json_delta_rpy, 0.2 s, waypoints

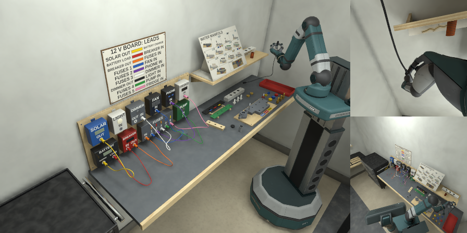R -15 -565 1290, -56 -57 60, 64 -76 -11, 1, tips 18 35 106, 19 58 108, 7 45 63. Base. Camera 1297 1118 1951, -22 -79 -57, -96 27 0

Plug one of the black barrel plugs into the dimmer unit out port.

{"arm": {"position": {"x": 18.4, "y": -6.4, "z": 35.0}, "rotation": {"roll": 0.7, "pitch": -1.2, "yaw": -0.7}, "grip": 0.00, "thumb": {"thumb_x": 2.0, "thumb_y": 6.0, "thumb_z": -3.0}, "index": {"index_x": 0.0, "index_y": -6.0, "index_z": -3.0}, "middle": {"middle_x": 0.0, "middle_y": 0.0, "middle_z": -0.1}}, "base": {"forward": -0.3, "left": 0.0, "turn_left": 0.0}}
